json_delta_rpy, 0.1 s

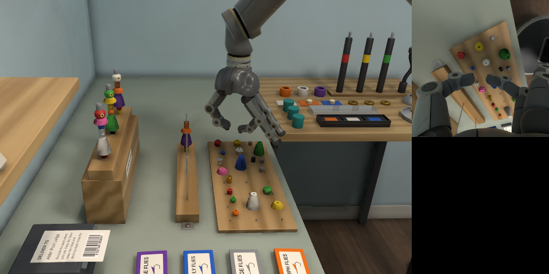R 576 -106 75, 1 0 -100, -99 12 0, 21, tips 0 -23 158, 30 119 162, 0 21 160, -30 124 158. Camera 370 827 538, 26 -85 -45, -95 -30 2

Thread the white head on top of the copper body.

{"arm": {"position": {"x": -4.8, "y": -2.4, "z": -7.1}, "rotation": {"roll": 0.0, "pitch": 0.0, "yaw": -0.5}, "index": {"index_x": 0.0, "index_y": -1.0, "index_z": 0.8}}}
